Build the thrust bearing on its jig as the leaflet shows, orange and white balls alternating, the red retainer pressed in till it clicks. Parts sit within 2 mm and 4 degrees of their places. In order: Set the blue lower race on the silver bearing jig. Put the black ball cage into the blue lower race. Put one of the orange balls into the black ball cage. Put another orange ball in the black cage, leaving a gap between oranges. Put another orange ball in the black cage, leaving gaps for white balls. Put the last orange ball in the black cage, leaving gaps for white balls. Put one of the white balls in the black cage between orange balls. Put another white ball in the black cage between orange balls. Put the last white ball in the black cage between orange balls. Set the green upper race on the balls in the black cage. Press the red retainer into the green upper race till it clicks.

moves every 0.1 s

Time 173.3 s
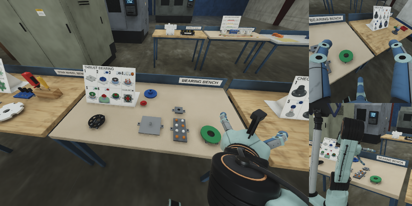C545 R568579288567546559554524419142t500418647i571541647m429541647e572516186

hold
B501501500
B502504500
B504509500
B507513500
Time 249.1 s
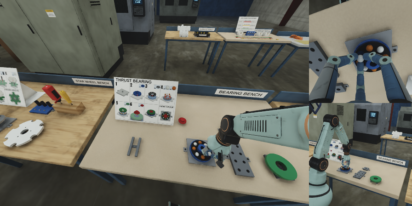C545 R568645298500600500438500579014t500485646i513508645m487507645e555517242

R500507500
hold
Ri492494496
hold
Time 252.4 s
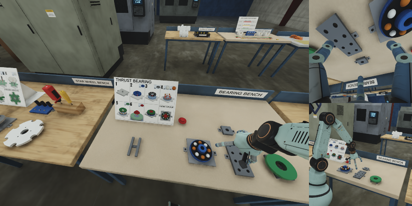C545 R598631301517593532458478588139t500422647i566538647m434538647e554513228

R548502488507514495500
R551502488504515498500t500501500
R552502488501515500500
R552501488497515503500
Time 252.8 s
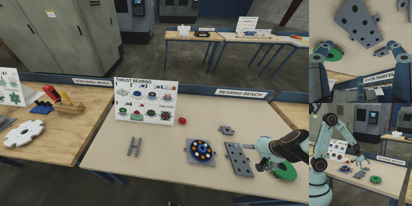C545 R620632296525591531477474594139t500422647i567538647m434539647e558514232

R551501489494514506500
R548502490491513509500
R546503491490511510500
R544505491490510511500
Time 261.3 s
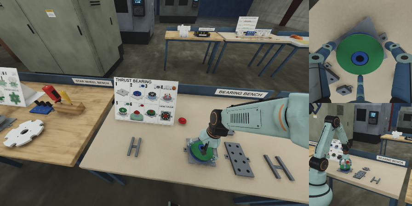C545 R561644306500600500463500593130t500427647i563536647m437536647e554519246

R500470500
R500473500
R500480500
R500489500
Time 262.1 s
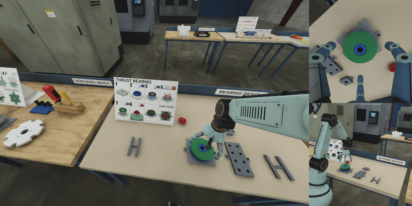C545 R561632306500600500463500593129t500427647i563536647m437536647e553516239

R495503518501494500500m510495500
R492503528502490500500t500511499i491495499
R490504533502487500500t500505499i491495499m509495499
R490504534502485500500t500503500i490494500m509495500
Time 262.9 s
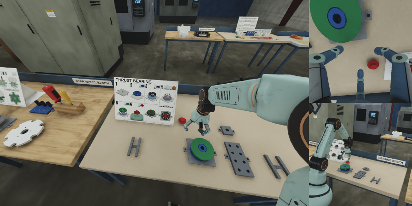C545 R553635332500600503428498569080t500447647i539522646m461523647e552524257

R491503530500483500500t500508500i490494500m510494500
R491504531500484500500t500511500i490494500m511494500
R490504533499484500500t500512500i490494500m511494500
R490505536499484500500t500512500i491495500m510494500
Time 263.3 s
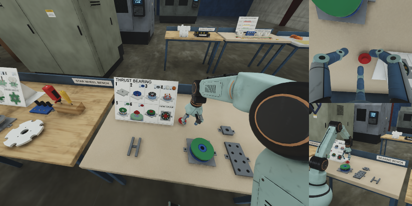C545 R549637346500600501413499549053t500460647i527516647m473516647e550532267

R490506536499485500500t500512500i496498500m505497500
R491505530499490500500t500512500i496498500m504498500
R494504520500495500500t500502500i496498499m504497499
R497503510500498500500t500505498i490494497m510494497
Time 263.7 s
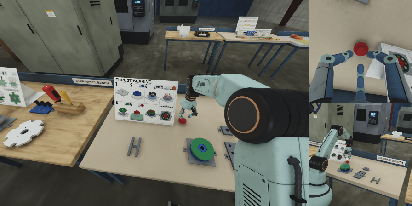C545 R546639357500600500407500537038t500470647i522513646m478513647e548541277

Rt500502499i498499499m502498499
Rt500508498i495497498m506497497
Rt500499501i503501501m497502501
R500501500t500502500i497498499m503499499
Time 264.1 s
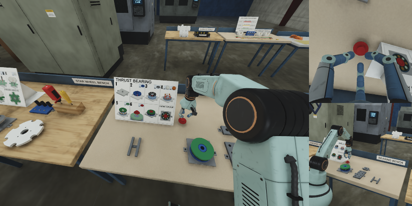C545 R546639358500600500407500537030t500474646i518511645m482510645e548542278

R500508500t500499501i505503502m494503502
R499517501
R499522501t500500501
R500523500i502501501
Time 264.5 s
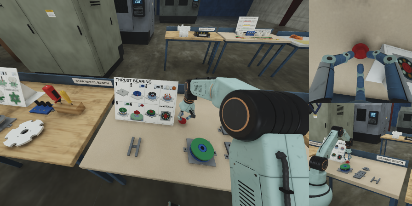C545 R546646358500600500407500537036t500474646i522513646m478512646e548545280

R500520499
R500516499
R500509500
hold
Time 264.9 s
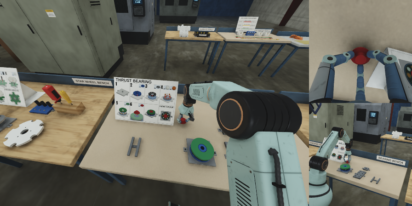C545 R546652358500600500407500537036t500474647i523513647m477513646e548547282

hold
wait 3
Rt500505500i495497500m504498501
Rm504498500
Rt500505500i495497500m504498500
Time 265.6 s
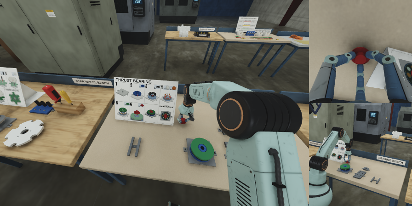C545 R546652358500600500407500537029t500478647i519511647m480511647e548547282

R500501500t500498500i495498500m505497500
Rt500505498i493496497m506497497
Rt500510496i488493494m512494494
Rt500514494i484491490m516491491
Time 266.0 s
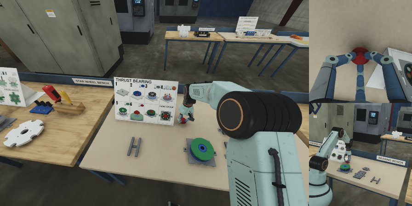C545 R546652358500600500407500537024t500480646i517510646m482510646e548547282

Rt500509497i489494494m511494495
R500495500
R500487500t500508497
R502476495
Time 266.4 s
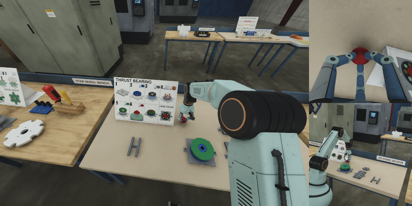C545 R546648358500600500407500537024t500480646i517510646m482510646e548546281

R504466485
R508465473
R512473460
R515483452t500510496i488494494m512494494
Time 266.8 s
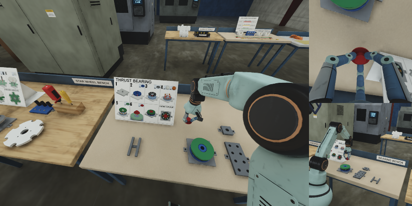C545 R550635344500600501407500537024t500480646i517510646m482510646e550534270

R515490449t500511495i486493493m514493493
R516495448t500512494i485492492m516492492
R516497447
R515498449
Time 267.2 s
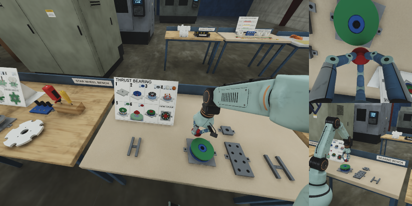C545 R557633321500600501407499537024t500481646i517510646m483510646e552522252

R515500449t500511495
R512505458
R508510473
R504510487t500509496i487493493m513493493
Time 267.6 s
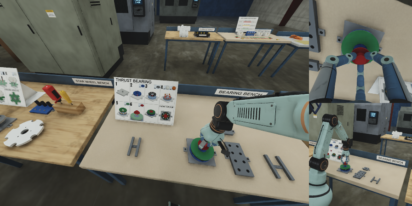C545 R561636306500600500407500537024t500481646i517510646m483510646e553517241

Rt500507497i490495495m511494495
R500502500
hold
R500500500i489495495
R500501500
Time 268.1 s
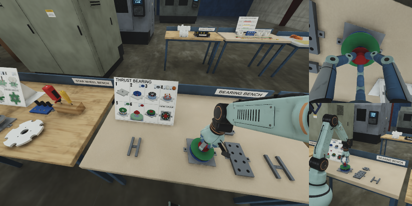C545 R561637305500600500407500537024t500480646i517510646m483510646e553517241

R500503500
R500504500
R500504500
R500505500
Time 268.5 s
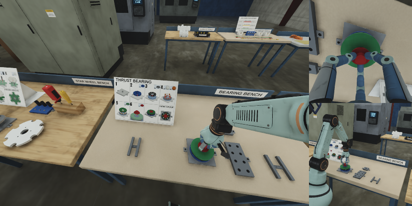C545 R561638306500600500407500537024t500480646i517510646m483510646e553517242

R500505500
R500504500
R500504500
R500505500
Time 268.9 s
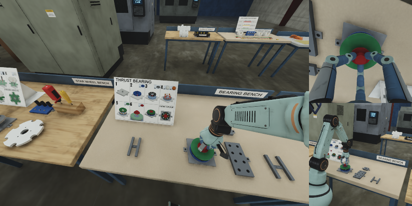C545 R561640306500600500407500537024t500480646i517510646m483510646e553518244

R500505500
R500504500
R500500500t500508497i488495495
Rt500510496i486494494m513493494
hold
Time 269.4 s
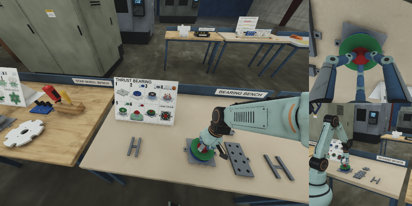C545 R561641305500600500407500537024t500480646i517510646m483510646e554518244

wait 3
Rt500509496i487495494m513494494
R500502501t500508497i489496495m511495495
R500504500
R500506500i488495495m512494495
R500508500t500510496i486494494m513494494
R500509500500500500500t500511495i486491492m514492492
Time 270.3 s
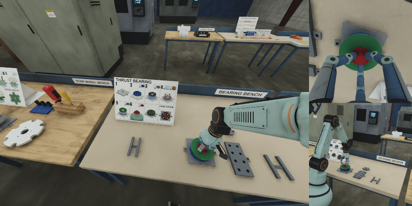C545 R561642306500600500407500537024t500481646i517510646m483510646e554518245

R500511500i485491492m515491492
R500510501
hold
hold
R500507501
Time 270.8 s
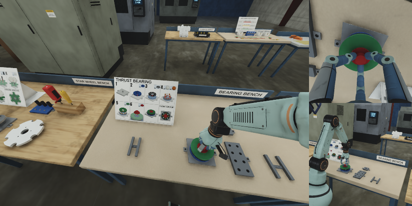C545 R562642306500600500407500537024t500481645i517510645m483510645e554518245

R500503501
R500500501
R499497501
hold
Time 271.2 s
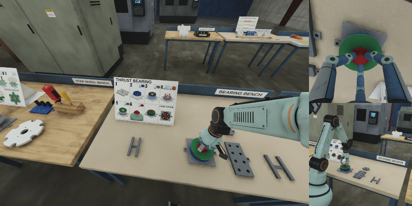C545 R561641305500600500407500537024t500480646i517510646m483510646e553518244

Rt500512495
hold
hold
R500500500
hold
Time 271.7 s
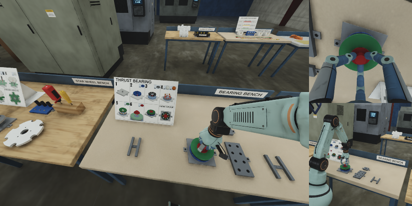C545 R561642306500600500407500537024t500480646i517510646m483510646e553518245

hold
hold
R500500500
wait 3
Rt500508497i489494495m511494495
Rt500502499i497498499m503498499
Rt500499500i501501500m499501500
Rt500497500i503502500m497502500
Rt500495500i505503500m495503500
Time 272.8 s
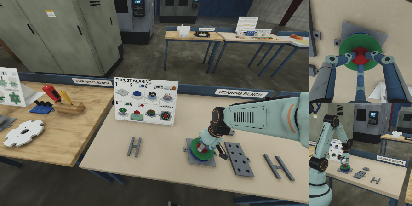C545 R561642306500600500407500537028t500478646i519511646m481511646e554518244

Rt500482500i515509500m485509500
Rt500484500i513508500m487507500
Ri512507500m489506500
Rt500497500i505503500
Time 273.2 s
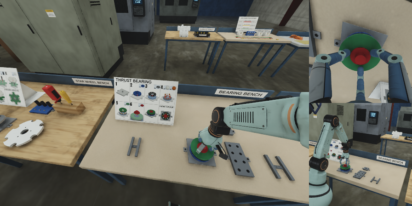C545 R561642306500600500407500537058t500462646i531518646m468518646e554518244

Ri502501500m499501500
R500498500
R500490500
R500481500501500500500
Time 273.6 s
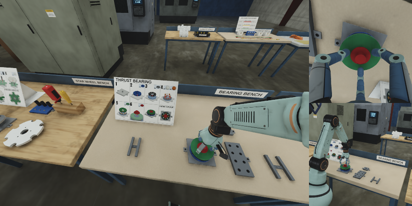C545 R561640306500600500407500537061t500462646i533519646m467519646e553517243

R500472501504500499500
R500466502508500498500
R501467503513500498500
R501471505515500498500
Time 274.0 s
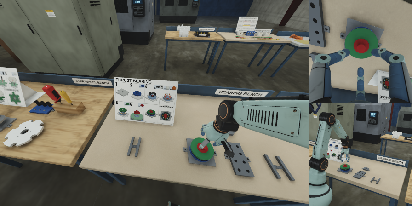C545 R561627307502599512407497537061t500462646i533519646m467519646e551513230

R501474507516500498500
R501476509516500497500
R502476511517500497500
R502476512516500498500
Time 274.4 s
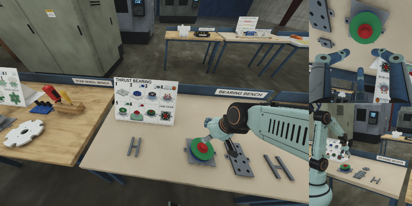C545 R562615311506593536407492535061t500462646i533519646m467519646e549511216

R502479512512500498500
R502484510508500498500
R501492506
R500498502501500500500
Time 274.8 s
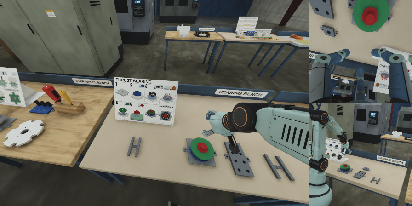C545 R563608316508588547407490534061t500462646i533519646m467519646e549510211

hold
hold
hold
hold
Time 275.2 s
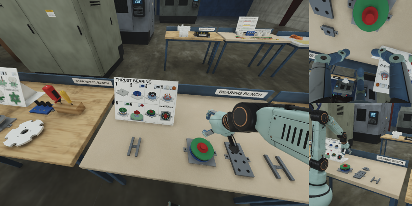C545 R563608316508588547407490534061t500462646i533519646m467519646e549510211

hold
hold
hold
hold
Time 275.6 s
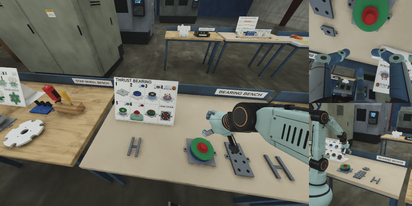C545 R563608316508588547407490534061t500462646i533519646m467519646e549510211

done
